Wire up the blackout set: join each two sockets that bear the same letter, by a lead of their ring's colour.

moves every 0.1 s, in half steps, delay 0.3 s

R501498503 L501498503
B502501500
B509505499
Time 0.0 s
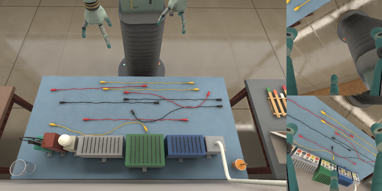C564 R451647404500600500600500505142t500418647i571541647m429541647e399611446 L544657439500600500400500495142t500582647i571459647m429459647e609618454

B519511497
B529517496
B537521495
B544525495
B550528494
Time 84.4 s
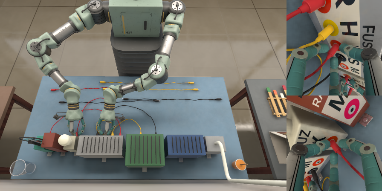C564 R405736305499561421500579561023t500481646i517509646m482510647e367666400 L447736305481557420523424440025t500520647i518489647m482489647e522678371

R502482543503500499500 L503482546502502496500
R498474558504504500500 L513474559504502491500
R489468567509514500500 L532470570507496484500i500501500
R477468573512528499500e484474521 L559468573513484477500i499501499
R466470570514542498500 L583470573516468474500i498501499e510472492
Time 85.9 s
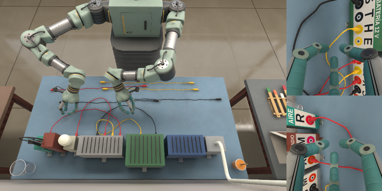C564 R388727338452573450551569552024t500480646i517510647m483509646e363659406 L488727339544573447548431445024t500520647i517490647m483490647e528659366

R484504545500556500500e524488467 L570504550501430498500
R485508546500556500500 L563508549500430500500
R490512546500556500500 L557512548500430500500
R494520548500556500500 L550520549502432501500
R497526545500550500500 L543528546502438501500
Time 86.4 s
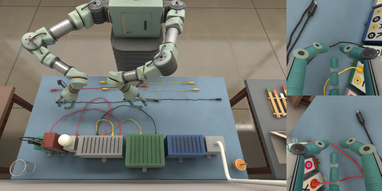C564 R382728348437573475568568527024t500480646i517510647m483509646e367657400 L504728350564573477569432476024t500520647i517490647m483490647e527650367

R499538541500542500500 L533538544500450500500
R500540533500530500500 L522542534500464500500e511540496
R503538523 L511540525500480500500
R503526512 L506528511
R502514505500502500500
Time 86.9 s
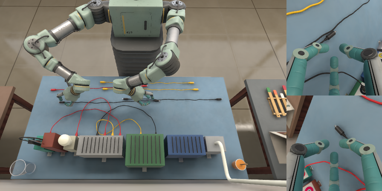C564 R381735358432573498573568502024t500480646i517510647m483509646e371657395 L513735360568573506573432507024t500520647i517490647m483490647e530651366

hold
hold
L501498503
hold
hold
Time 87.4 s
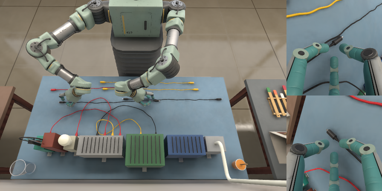C564 R381739359432573500573568499024t500480646i517510647m483509646e372660394 L513739362568573508573432509024t500520647i517490647m483490647e530655366

hold
R503496503 L501498503
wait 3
R495496502 L507498503
R488498503501500503500 L514500504501502498500
R474500504501500507500 L527502504501506494500
R467504505500500513500 L537504506501512489500
R463508503501500518500 L540506505501518483500
R468514503500500520500 L535508505501522478500
